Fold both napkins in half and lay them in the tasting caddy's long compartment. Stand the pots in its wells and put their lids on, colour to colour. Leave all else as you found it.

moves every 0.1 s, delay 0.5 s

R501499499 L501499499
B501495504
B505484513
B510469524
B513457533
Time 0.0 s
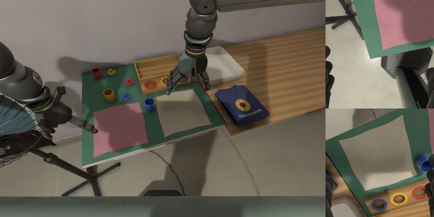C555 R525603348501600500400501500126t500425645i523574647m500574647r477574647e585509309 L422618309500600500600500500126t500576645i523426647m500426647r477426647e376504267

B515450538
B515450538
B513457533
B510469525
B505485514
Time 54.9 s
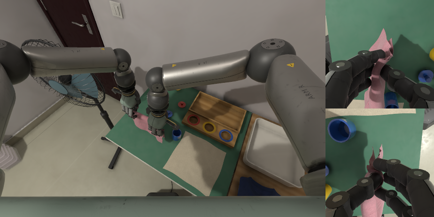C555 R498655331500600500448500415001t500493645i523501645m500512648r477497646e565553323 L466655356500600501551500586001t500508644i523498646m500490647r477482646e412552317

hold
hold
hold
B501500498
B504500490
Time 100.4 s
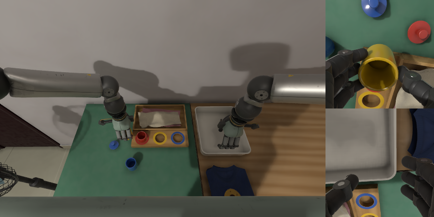C555 R571658321499600500502500400059t500461645i523538647m500538646r477537646e627548292 L458669334499600500489500599046t500531644i523475646m500467647r477476646e400560311

L536517500
L523516500501501499500
L512512500
L504506500
hold
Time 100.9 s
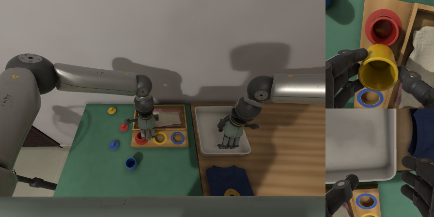C555 R570658321499600500502500400059t500461645i523538647m500538646r477537646e627548292 L488671335499600500489500599046t500531644i523475646m500467647r477476646e428566320

hold
hold
hold
hold
L498498499
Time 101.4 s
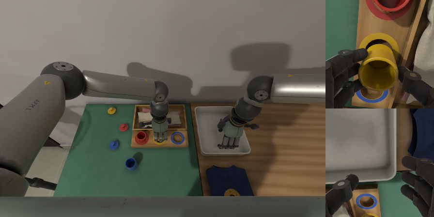C555 R570658321499600500502500400059t500461645i523538647m500538646r477537646e627548292 L498678336500600500490500599046t500531644i523475646m500467647r477476646e435570320

hold
hold
hold
L498503499499500500500
L498508499499500501500
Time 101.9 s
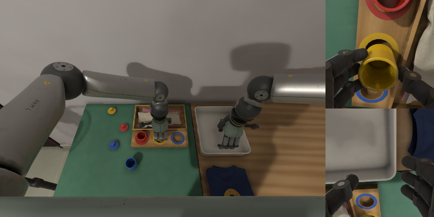C555 R570658321499600500501500400059t500461645i523538647m500538646r477537646e627548292 L498678336500600500490500600046t500531644i523475646m500467647r477476646e435570320

L499510498499500501500
L499509498
L498509499
L499510499
L499510499
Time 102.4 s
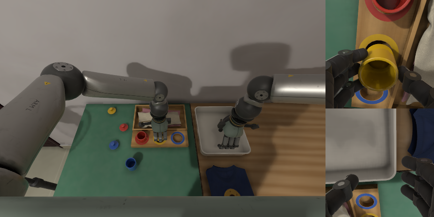C555 R570658321499600500502500400059t500461645i523538647m500538646r477537646e627548292 L497679336499600499490501599046t500531644i523475646m500467647r477476646e436571320

L499508499
L499504499
hold
hold
Lt500494499i500502500m500507499r500501500
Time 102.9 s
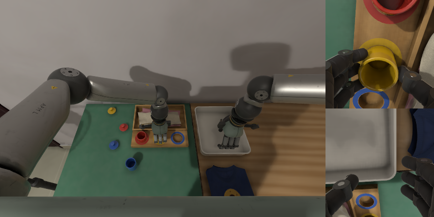C555 R570658321499600500502500400059t500461645i523538647m500538646r477537646e627548292 L497685336499600498490501599046t500531644i523475646m500467647r477476646e437575319

L499500499t500501500i500501500m500501500r500501500
Li500499500m500499500r500499500
Lr500499500
Lt500501500i500498500m500499500r500498500
L499498498m500499500r500498500
L499491498t500505500i500494500m500495500r500494500
L498483498t500510500i500488500m500492500r500488500
L492479491t500512501i500486501m500490500r500485501
L484478483t500512501i500485501m500489500r500485501e480484502
